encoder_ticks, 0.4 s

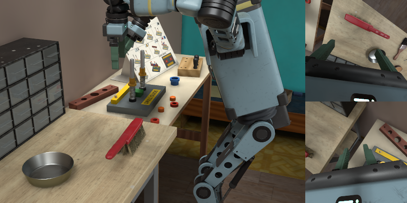R joints 139 13 -105 112 76 -61 -102, 467 61 320, 52 28 -80, 49 -87 1, 39. L joints 8 122 23 101 122 -91 22, 408 438 404, 0 0 -100, 0 100 0, 110. Torso joints 455. Base. Camera 180 1633 786, 9 -91 -40, -99 -10 0
3633,2192,856,3322,2917,1354,888,39,2144,3439,2308,3200,3441,1010,2295,110,455,0,0,2048

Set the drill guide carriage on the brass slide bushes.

3608,2169,820,3254,2954,1258,1037,39,2143,3439,2308,3199,3441,1010,2294,110,455,0,0,2048
